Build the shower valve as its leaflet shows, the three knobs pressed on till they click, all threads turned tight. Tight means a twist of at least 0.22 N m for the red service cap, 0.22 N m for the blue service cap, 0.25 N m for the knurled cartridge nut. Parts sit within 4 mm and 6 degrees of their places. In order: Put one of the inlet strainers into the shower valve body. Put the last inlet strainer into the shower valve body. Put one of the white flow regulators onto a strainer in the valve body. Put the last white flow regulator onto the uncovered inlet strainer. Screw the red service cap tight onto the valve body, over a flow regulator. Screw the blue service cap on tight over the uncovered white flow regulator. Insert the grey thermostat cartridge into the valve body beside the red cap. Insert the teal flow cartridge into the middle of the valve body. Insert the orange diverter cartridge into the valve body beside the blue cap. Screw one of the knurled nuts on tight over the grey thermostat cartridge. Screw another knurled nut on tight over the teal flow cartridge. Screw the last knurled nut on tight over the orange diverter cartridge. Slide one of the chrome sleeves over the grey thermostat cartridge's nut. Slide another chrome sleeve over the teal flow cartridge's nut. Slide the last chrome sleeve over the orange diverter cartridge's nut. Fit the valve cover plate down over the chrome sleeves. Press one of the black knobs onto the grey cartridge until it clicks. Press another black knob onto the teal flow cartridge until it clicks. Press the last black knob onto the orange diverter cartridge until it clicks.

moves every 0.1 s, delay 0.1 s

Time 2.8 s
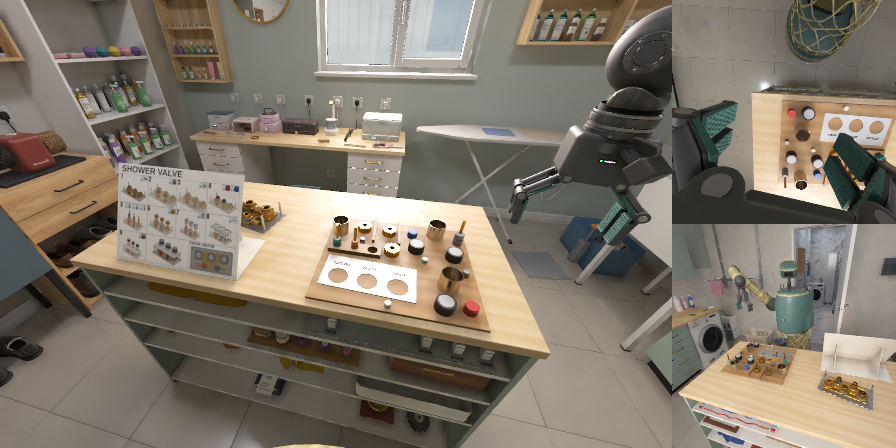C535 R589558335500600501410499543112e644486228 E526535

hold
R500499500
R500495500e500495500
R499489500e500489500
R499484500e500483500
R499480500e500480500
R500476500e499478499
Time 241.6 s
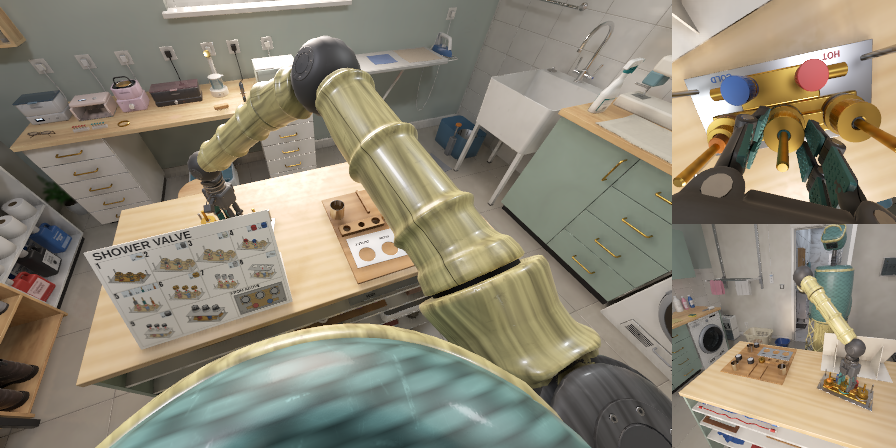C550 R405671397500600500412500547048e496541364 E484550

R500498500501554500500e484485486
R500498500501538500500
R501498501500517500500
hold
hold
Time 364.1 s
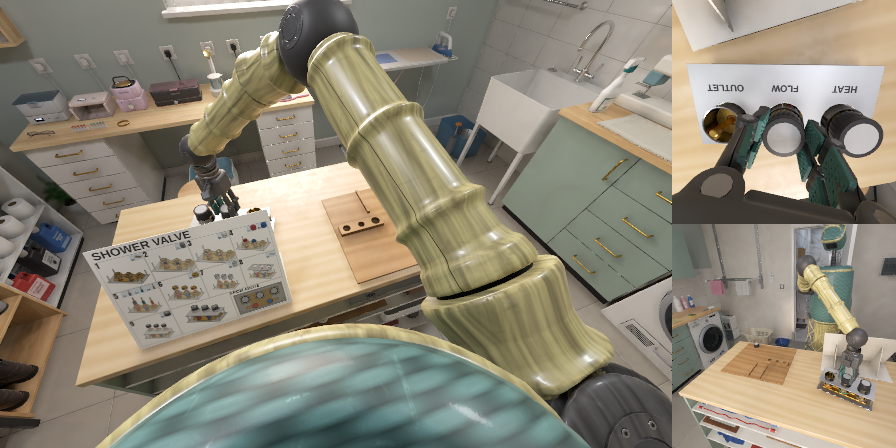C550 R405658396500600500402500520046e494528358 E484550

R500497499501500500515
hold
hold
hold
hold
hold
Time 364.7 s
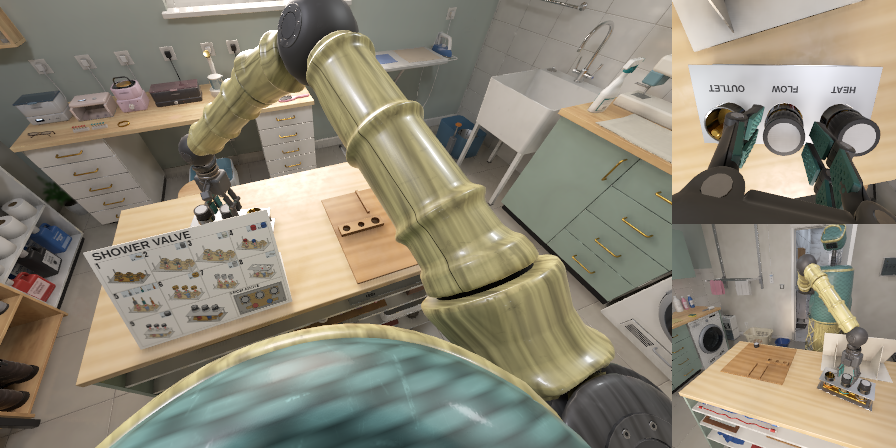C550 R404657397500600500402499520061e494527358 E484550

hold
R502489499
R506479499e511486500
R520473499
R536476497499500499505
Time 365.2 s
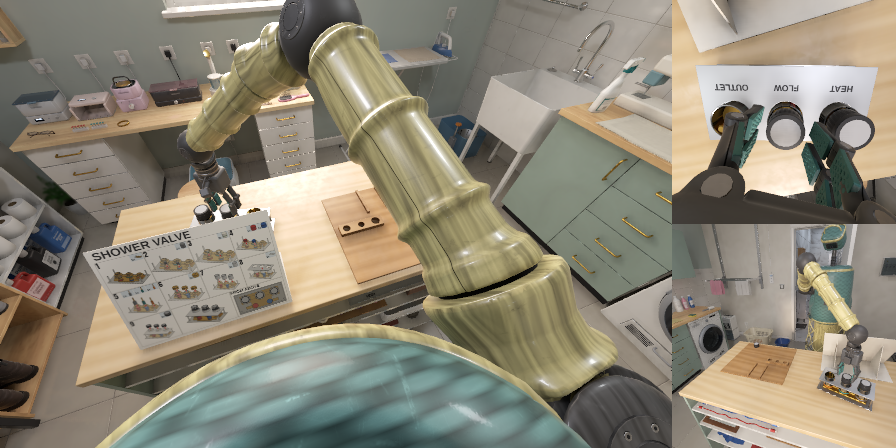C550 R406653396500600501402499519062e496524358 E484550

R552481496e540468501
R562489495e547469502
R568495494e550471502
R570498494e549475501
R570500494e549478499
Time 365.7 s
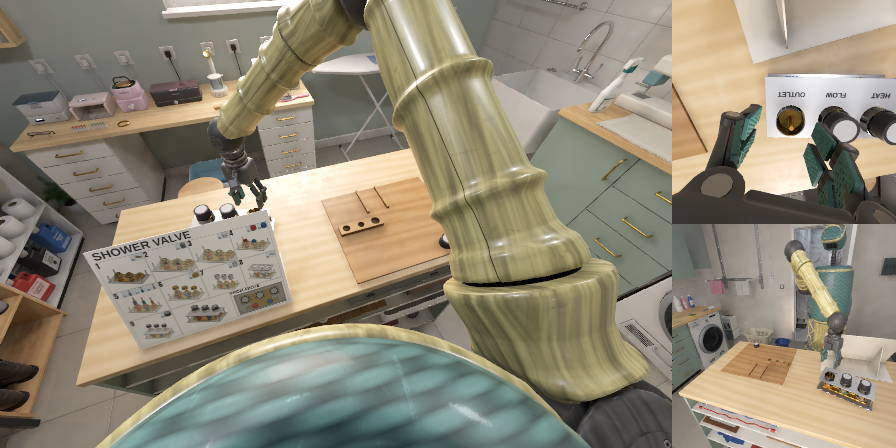C550 R433644395500600501402500519067e517508358 E484550

R569500494e548480497
R569500494e548482496
R569500494e548484495
R569500494e549486494
R569500494e549487492
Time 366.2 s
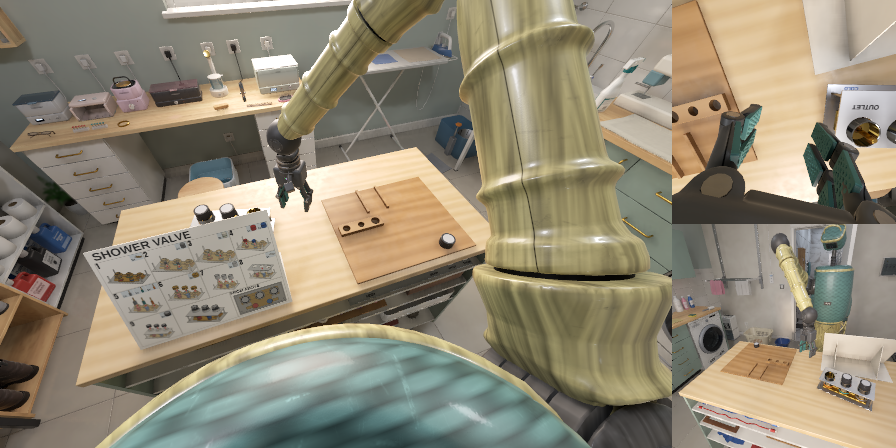C550 R470644393500600501402500519067e543497357 E484550

R569500494e549489490
R568501494e549491489
R568500494e550492487
R569500494e551493485
R569500494e552496483
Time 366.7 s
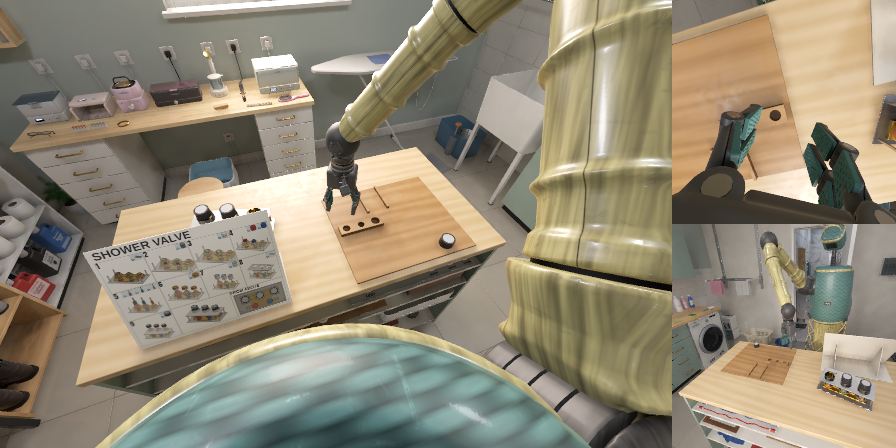C550 R506644390500600501402500519067e571491352 E484550

R568500494e552498481
R568500494
R568500494
R568500494e553503474
R568500494
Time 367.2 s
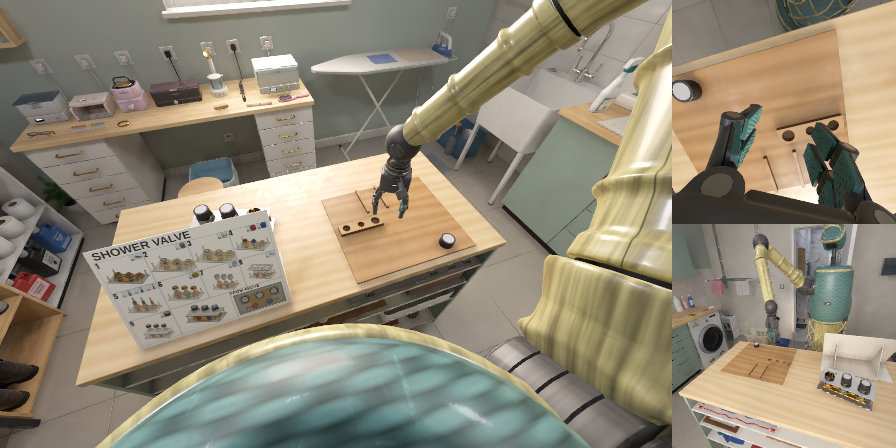C550 R543644388500600501402500519067e599490341 E484550

R569501494
R568502494499500499500e549509469
R566508495e547515472
R563517495e537517480
R551529496e524518494
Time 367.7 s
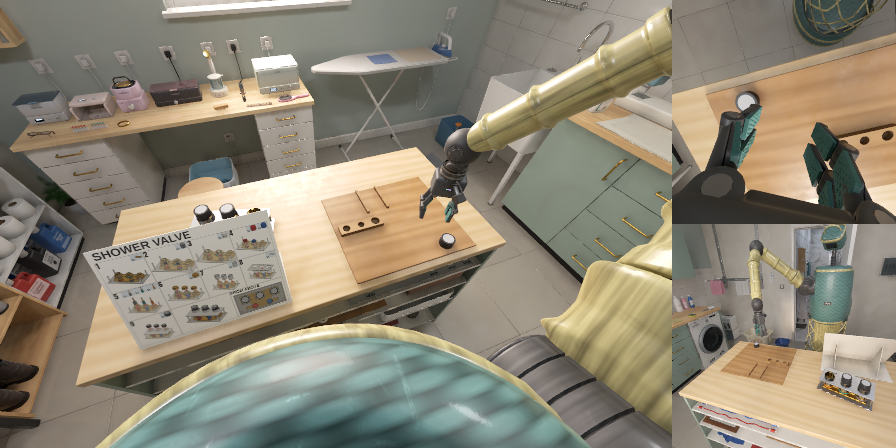C550 R579646386499600500402499519067e628495325 E484550

R537536498
R522537499
R511533500e498517518
R504525500
R501517500
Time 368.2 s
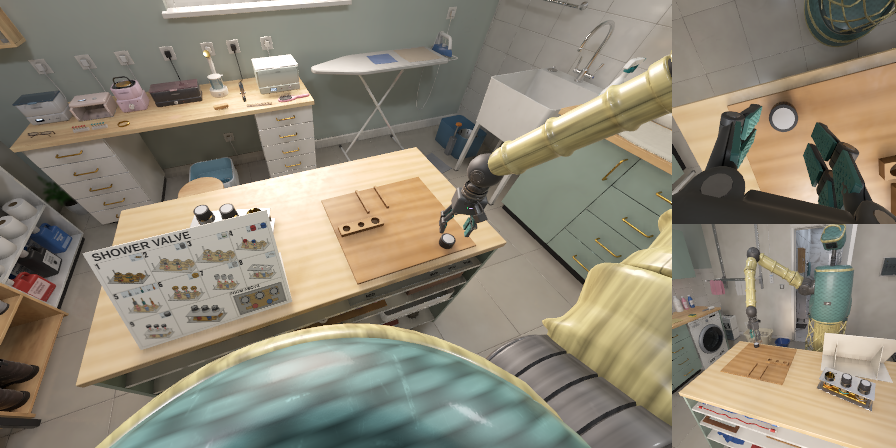C550 R597664385500600500402500519067e636506328 E484550

R499507500501500500500
R499502499
hold
hold
hold
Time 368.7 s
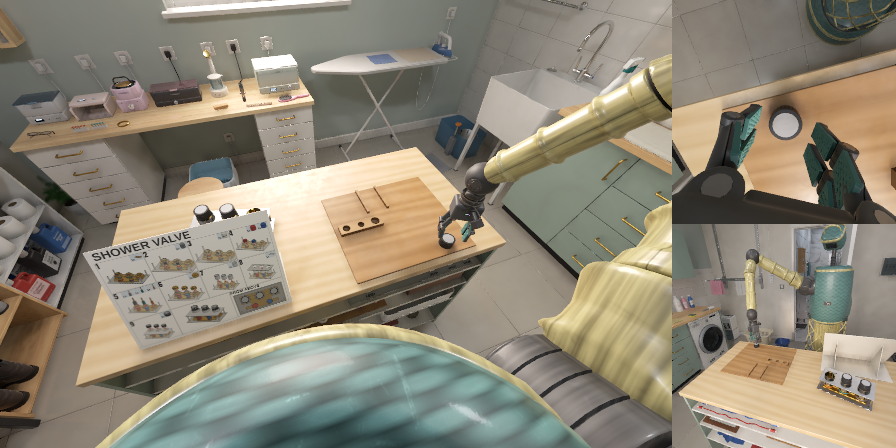C550 R597668385500600500402500519067e634509331 E484550

hold
R498499500
hold
R499499500
hold
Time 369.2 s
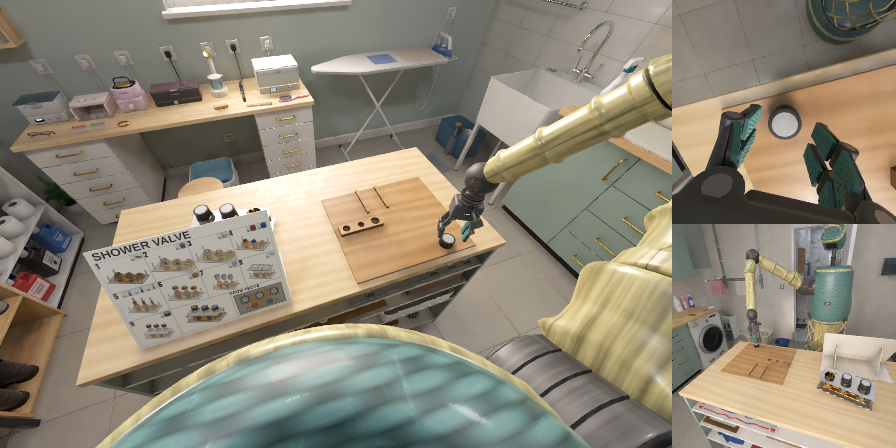C550 R597668385500600500402500519067e634509332 E484550

hold
R499511500
R498521500
R498524499e495515516
R499519499
R500510499
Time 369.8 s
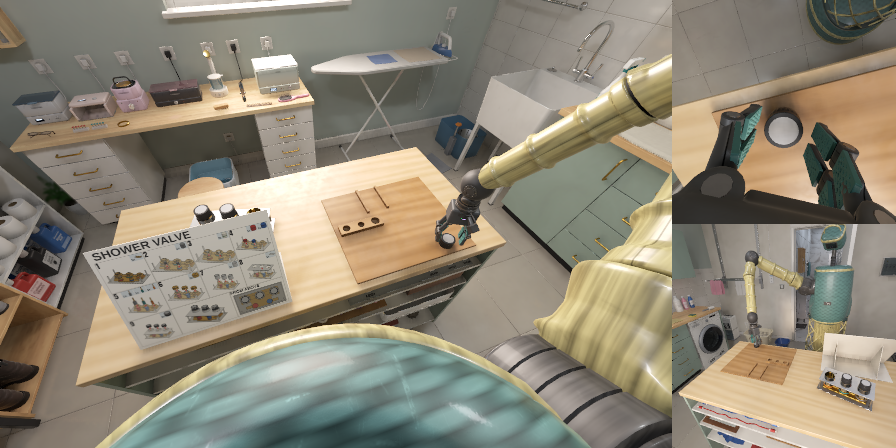C550 R597675385500600500402500519067e632513336 E484550

hold
hold
R499499500500500500473
hold
hold
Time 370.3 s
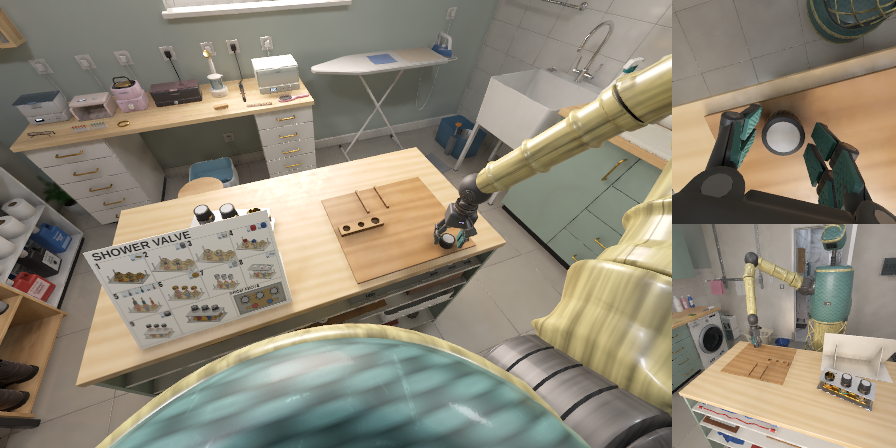C550 R597678385500600500402500519066e632514338 E484550

hold
hold
hold
hold
R500500499500500500490
hold
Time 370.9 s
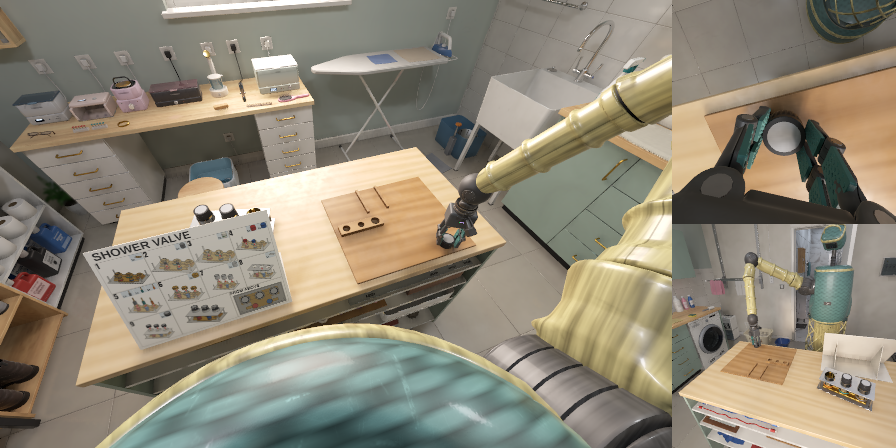C550 R597678385500600500402500519047e632515338 E484550

hold
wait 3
R491494501
R481489502
R468486503e479488510
R456487504e472488515
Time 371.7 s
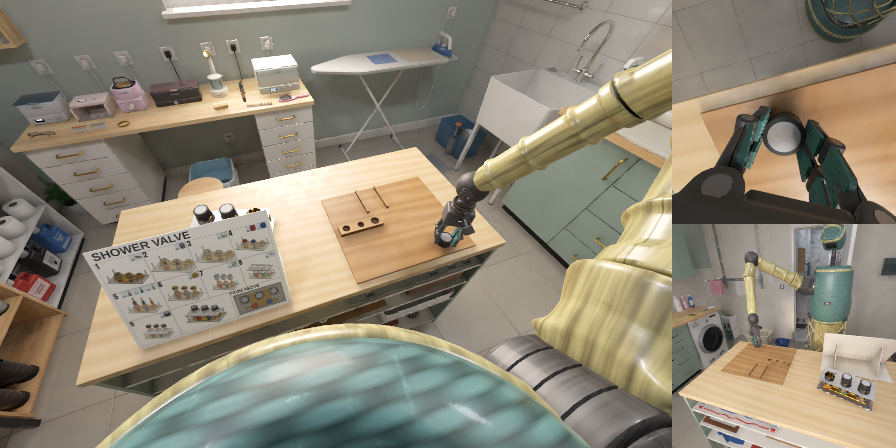C550 R593676385500600500402500519046e628512339 E484550

R445487506e463488520
R439487506500500500500e459489521
R436487506e456490521
R436487506e456491519
R435488507e457493517
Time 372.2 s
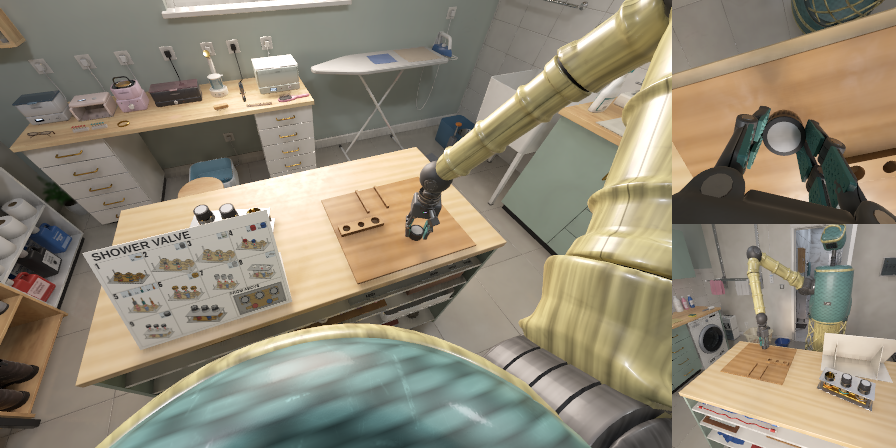C550 R564669387501600500402501519046e608506349 E484550

R435488507e458495516
R436488507e459496514
R436488507e459497512
R436488507e459498510
R436488507e460500509
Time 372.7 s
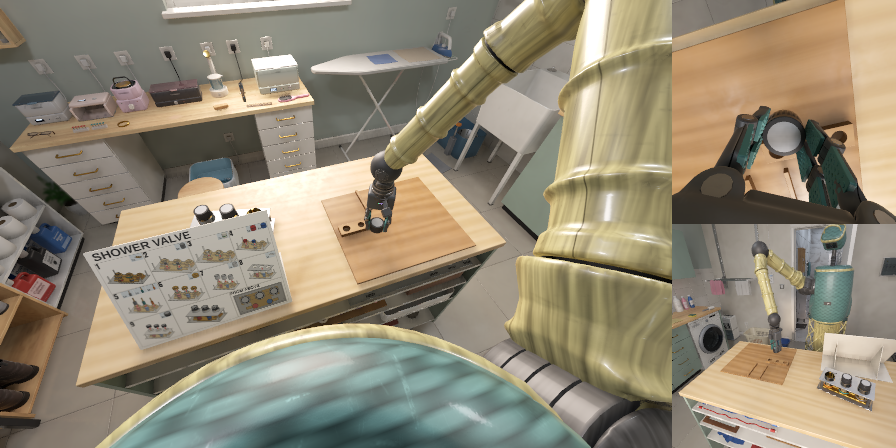C550 R530663390501600500402501519046e583503357 E484550

R435488507e460501509
R436488507e461502508
R436488506e461503507
R436488506501500500500e461505506
R435488507e460506505
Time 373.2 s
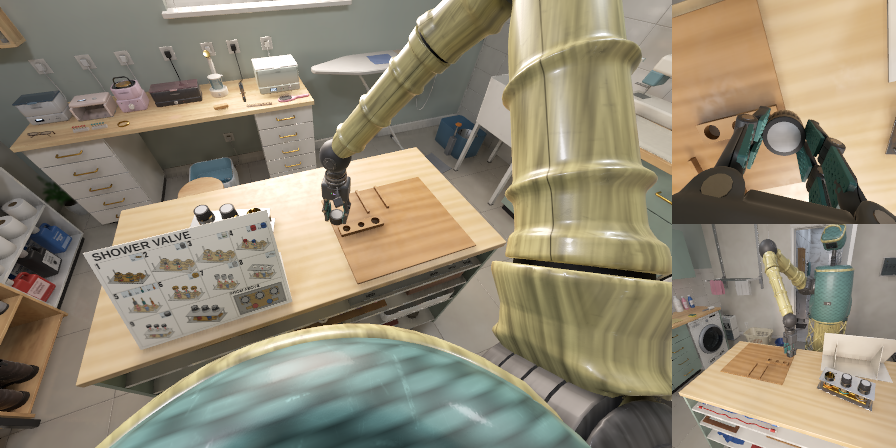C550 R495657393501600499402501519046e561503361 E484550

R436489507e460507504
R436489507e460508503
R436489506e460509502
R436488506e460510501
R438489506e461512500
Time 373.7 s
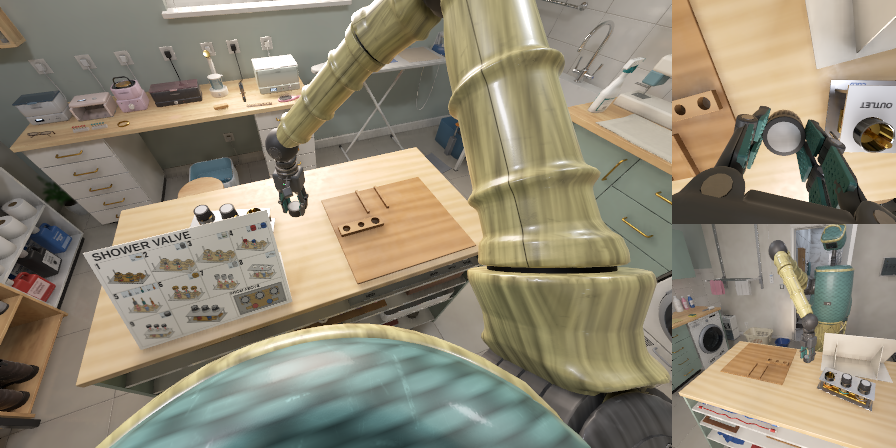C550 R460651396501600500402501519046e538507363 E484550

R444491506e464512499
R451495505e467513499
R459498504e472512499
R467501503e477513500
R479505503
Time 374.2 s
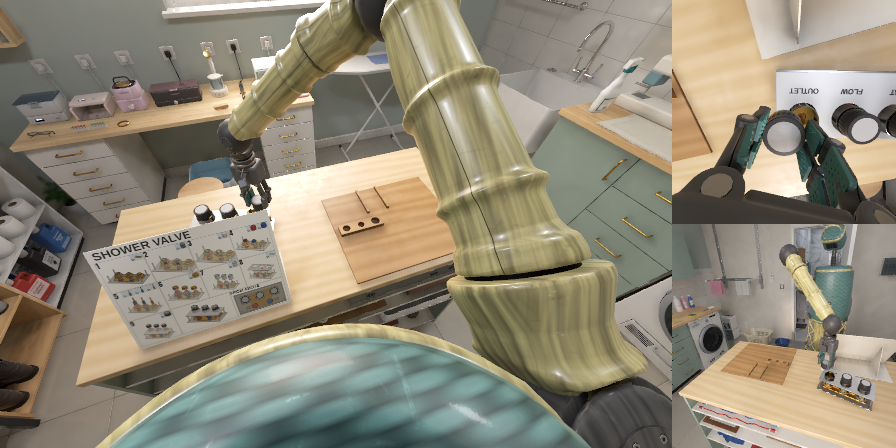C550 R432647398501600500402501519046e519514363 E484550

R488508501
hold
R499501500
hold
hold
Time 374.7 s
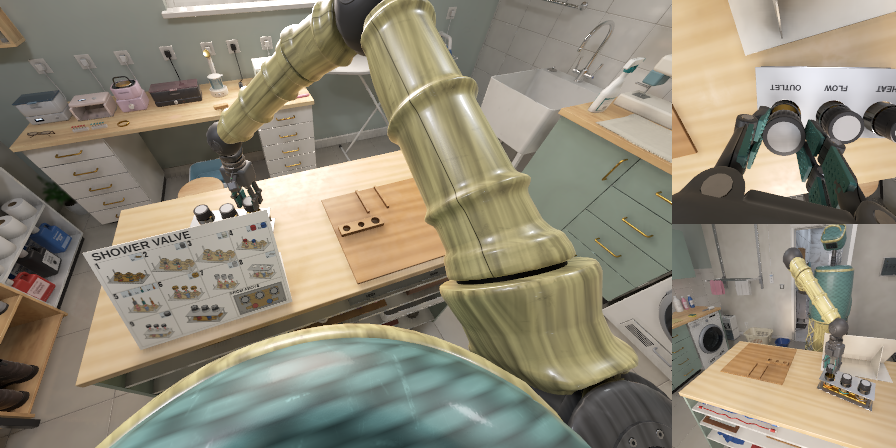C550 R426650399501600500402501519046e514518363 E484550

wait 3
R501500499
hold
hold
R500499500
hold
R500500500
R499504501
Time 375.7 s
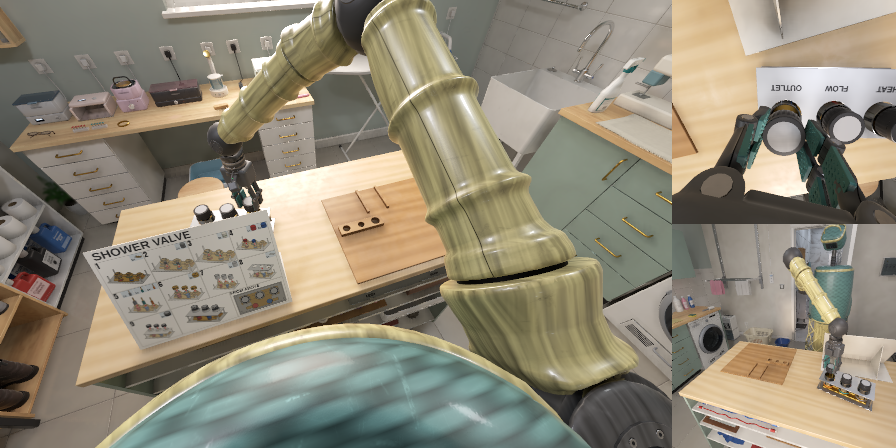C550 R426650398501600500402501519046e514518363 E484550

R499508501
R499511501
R500510500
R500506499
hold
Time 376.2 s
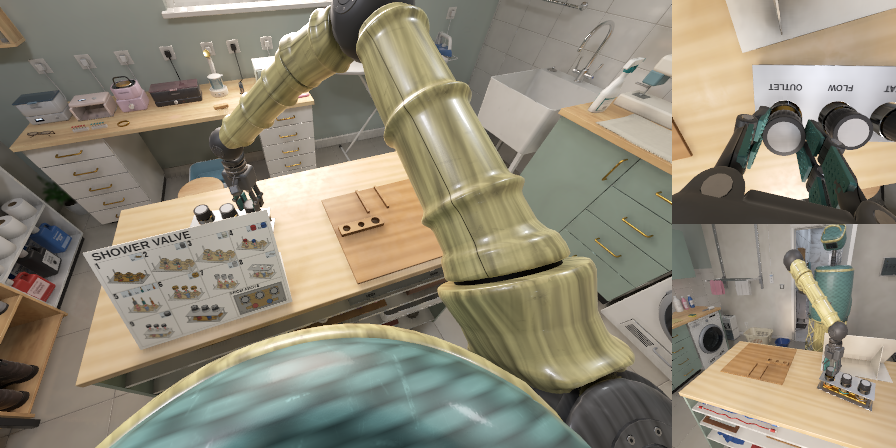C550 R426654399501600500402501519046e513520364 E484550

hold
hold
R500506500
R500511500
R500512500
R500509500
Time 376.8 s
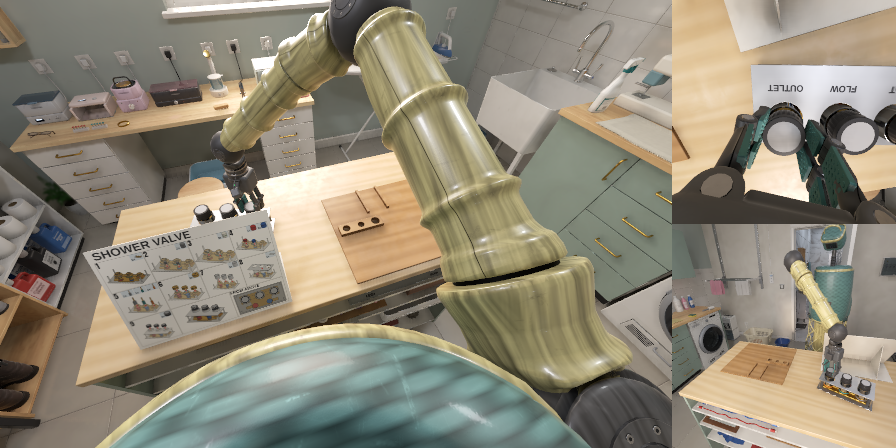C550 R425657399501600500402501519046e511522364 E484550

R500511500e499508503
R500515500
hold
hold
R500511500
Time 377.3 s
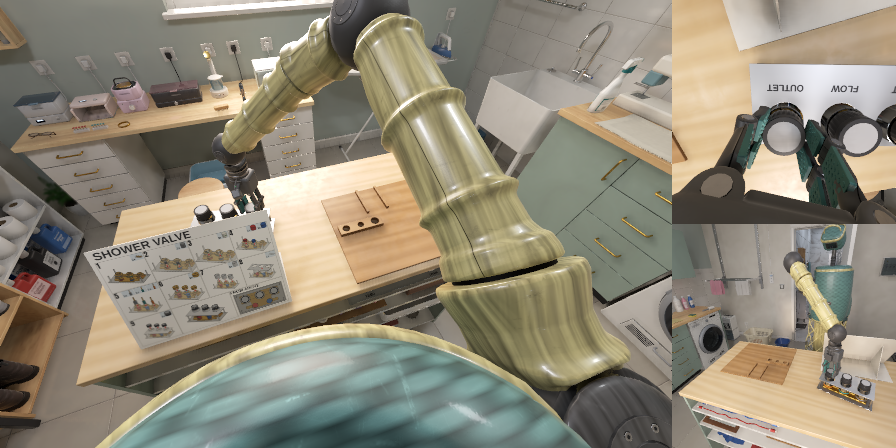C550 R425658400500600500402500519046e511524366 E484550

R500506500
R500501500
R500497500
R500496500
hold
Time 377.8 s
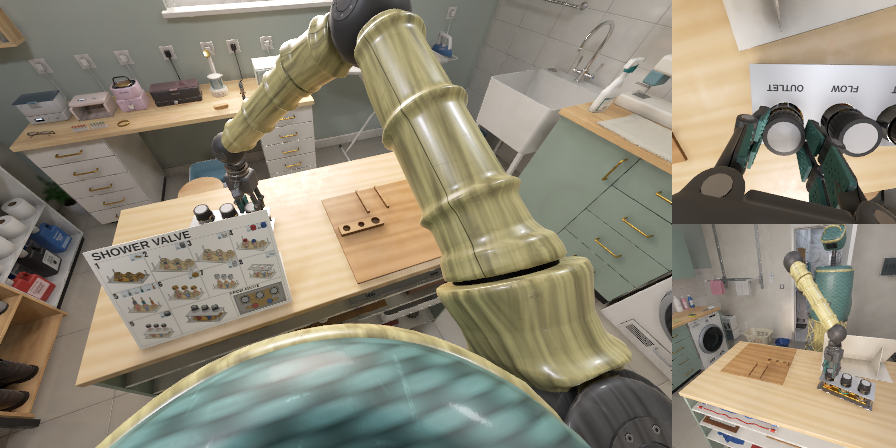C550 R426657399500600500402500519046e512522364 E484550

hold
R500496500500500500514
hold
R500498499
hold
hold
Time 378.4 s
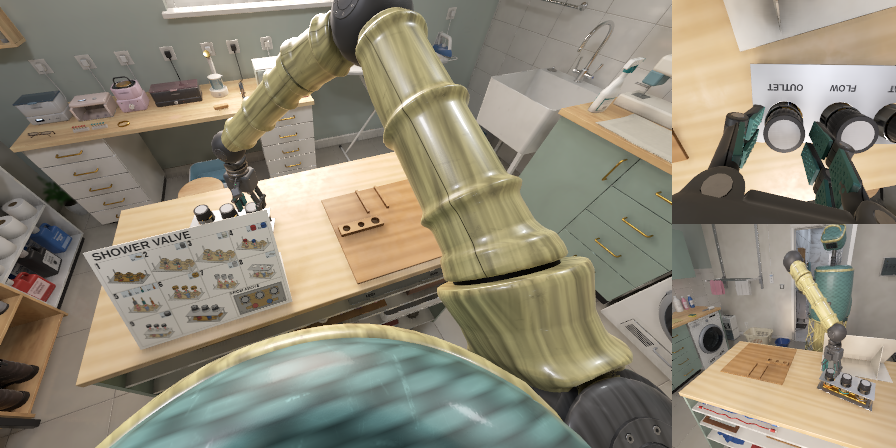C550 R425656399500600500402500519061e512522364 E484550

hold
hold
R500491500
R500481500
R501470497e510482495
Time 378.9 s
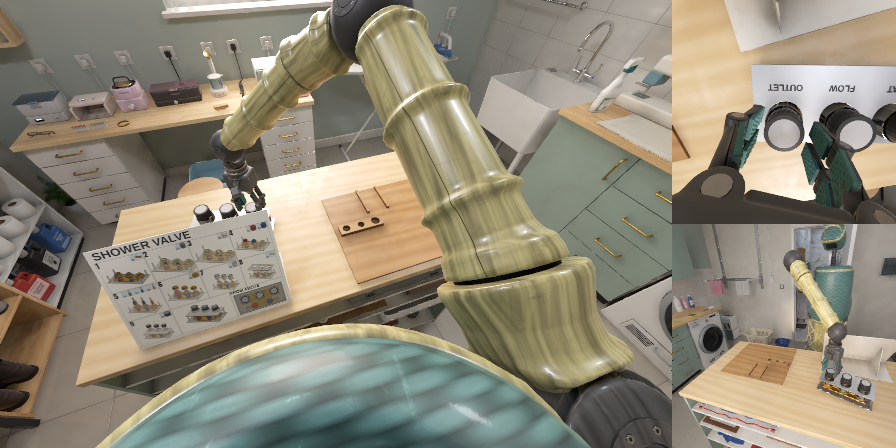C550 R425654399500600500402500519061e513521364 E484550

R502463493500500500540e512477493
R504461489500500500540e513473490
R506464484500500500540e513472488
R507471484500500499524e512476489
R506477486e510481491
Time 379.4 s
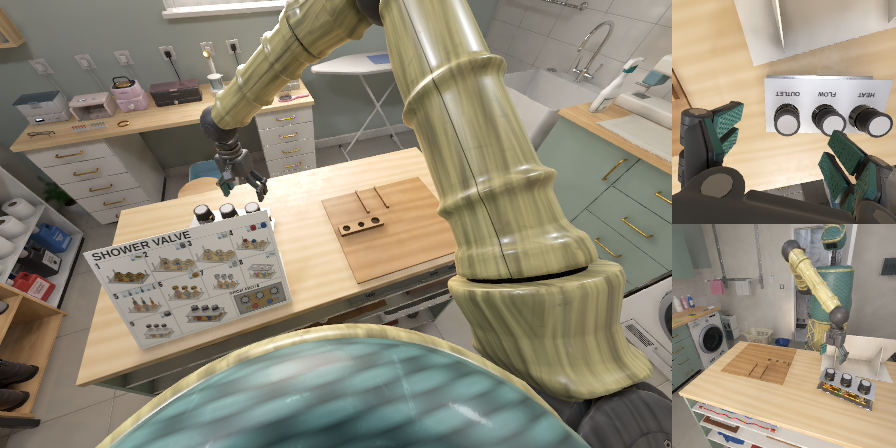C550 R428635394500600501402500519108e519508359 E484550

R504484490
R502489494
R501495496
R500499498
R500500500
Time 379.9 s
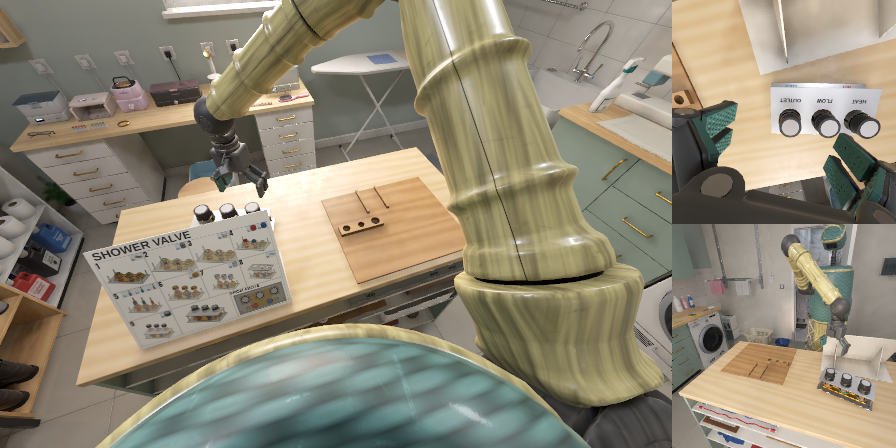C550 R430629390501600500402501519112e522501356 E484550

hold
hold
hold
hold
hold
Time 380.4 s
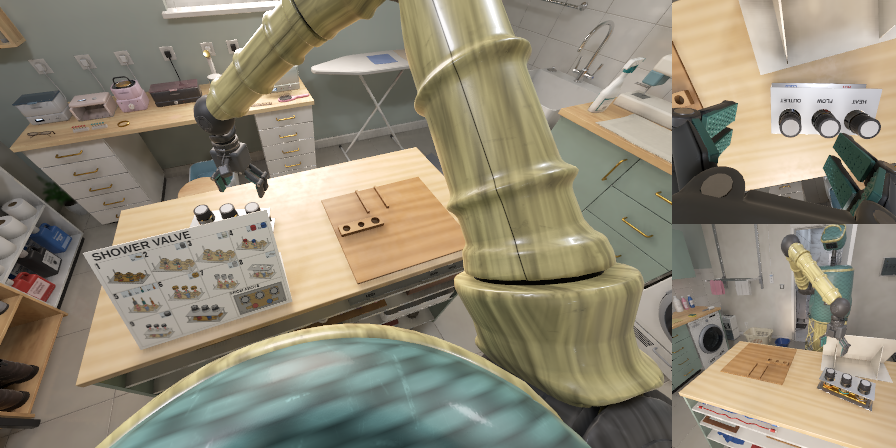C550 R430629390501600500402501519112e522502356 E484550

hold
hold
hold
hold
hold
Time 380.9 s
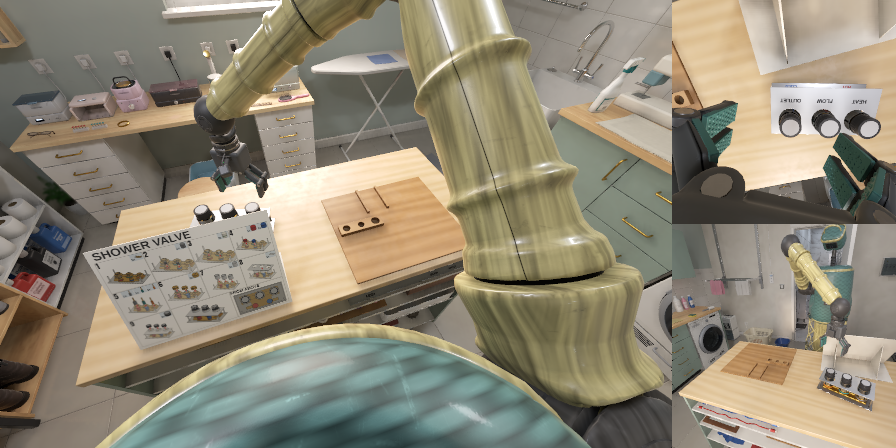C550 R430629390501600500402501519112e522502356 E484550

done
